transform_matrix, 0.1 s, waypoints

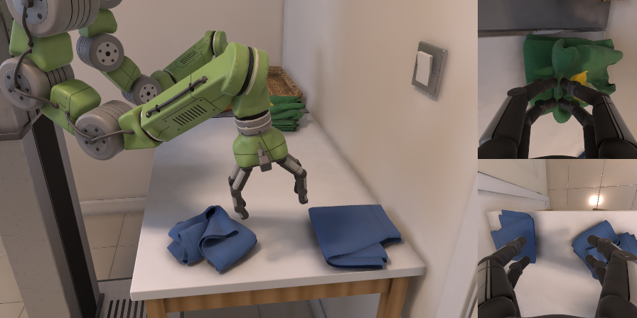R 441 -351 926, 21 0 -98, -98 1 -21, 95, tips 19 -56 147, 18 55 147, -18 56 146, -18 -56 147. L 523 382 858, 51 -8 -86, 85 -13 51, 0, tips 18 10 144, 18 -6 143, -18 -8 143, -18 8 143. Base. Camera 308 -978 1336, 10 89 -45, 99 -12 -1
right matrix: -0.007 -0.978 0.208 0.441 -1.000 0.007 -0.005 -0.351 0.003 -0.208 -0.978 0.926; gripper: 0.095; thumb: 0.019 -0.056 0.147; index: 0.018 0.055 0.147; middle: -0.018 0.056 0.146; ring: -0.018 -0.056 0.147
left matrix: 0.148 0.850 0.505 0.523 0.989 -0.126 -0.078 0.382 -0.003 0.511 -0.860 0.858; gripper: 0.000; thumb: 0.018 0.010 0.144; index: 0.018 -0.006 0.143; middle: -0.018 -0.008 0.143; ring: -0.018 0.008 0.143
base: 0.000 0.000 0.000

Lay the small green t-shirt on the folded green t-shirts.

right matrix: -0.008 -0.978 0.208 0.441 -1.000 0.007 -0.004 -0.351 0.003 -0.208 -0.978 0.925; index: 0.018 0.056 0.147
left matrix: 0.147 0.838 0.526 0.517 0.989 -0.122 -0.082 0.383 -0.005 0.532 -0.847 0.851; gripper: 0.001; thumb: 0.019 -0.014 0.130; index: 0.018 0.023 0.123; middle: -0.018 0.022 0.123; ring: -0.018 -0.024 0.122
